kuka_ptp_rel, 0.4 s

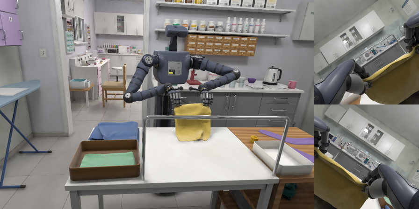R joints 23 34 -66 135 -40 -84 73, 464 -89 196, 67 2 -74, 74 -7 67, 0, tips 15 37 125, 23 54 127, 2 49 126, -12 44 120, -28 49 109. L joints 73 50 -112 132 -28 -68 108, 497 91 197, 63 -26 -73, -71 19 -68, 2, tips 16 -35 125, 21 -52 126, 5 -53 126, -12 -45 121, -28 -49 109. Torso joints 743. Base. Camera 1665 -623 614, -91 28 -31, 28 96 4

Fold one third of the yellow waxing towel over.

R: PTP_REL {A1 7.94, A2 -2.29, A3 8.24, A4 1.45, A5 15.36, A6 -3.95, A7 -7.75}
L: PTP_REL {A1 9.93, A2 -0.55, A3 4.56, A4 -0.64, A5 17.71, A6 4.31, A7 -5.49}
L: GRIP(0.0)
